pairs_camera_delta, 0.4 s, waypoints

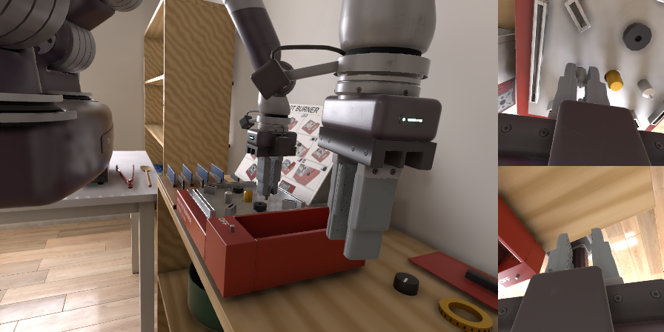R 94 63 264, -7 97 22, 16 23 -96, 26. L 39 47 618, -8 97 21, -87 4 -49, 14. Base. Camera 262, 7 -97 -22

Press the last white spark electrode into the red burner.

R: position x=+0 y=+0 z=+0 | L: position x=+0 y=+3 z=+1 grip=-14 | base forward=+0 left=+0 turn_left=+0.0
